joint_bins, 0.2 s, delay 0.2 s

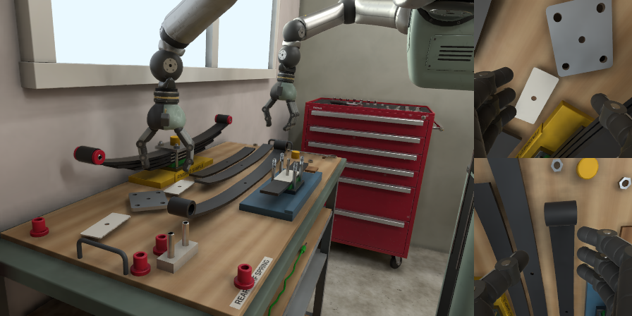R joints 106 43 -120 111 -64 2 -23, 508 -210 148, 6 6 -100, -100 1 -6, 51, tips 0 -35 145, 23 34 147, 0 33 147, -23 33 147. L joints 96 26 -124 65 -66 17 -20, 640 279 100, -3 5 -100, 87 49 0, 80, tips 0 50 145, 23 -49 147, 0 -48 146, -23 -48 146. Torso joints 806. Base. Camera 150 967 343, 39 -89 -26, -91 -41 5

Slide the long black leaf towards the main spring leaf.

115 113 131 113 141 120 129 103 128 128 128 128 128 128 128 128 128 128 128 128 131 107 125 125 125 133 110 119 128 124 128 128 128 128 128 128 128 128 128 128 129 128 128 128
